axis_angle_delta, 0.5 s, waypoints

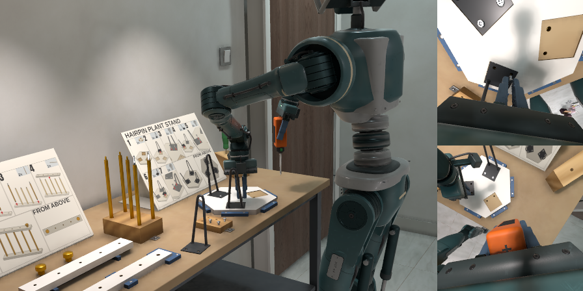R 385 -170 214, 24 20 -95, 65 -76 1, 42. L 405 60 49, -14 16 -98, -77 -64 0, 10. Base. Camera -540 1491 647, 57 -79 -24, -82 -58 -4

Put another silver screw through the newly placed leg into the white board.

right position: 0.0 0.0 0.1; gripper: 3.2
left position: 0.1 0.0 -0.9; gripper: 0.0
base: 0.0 0.0 0.0
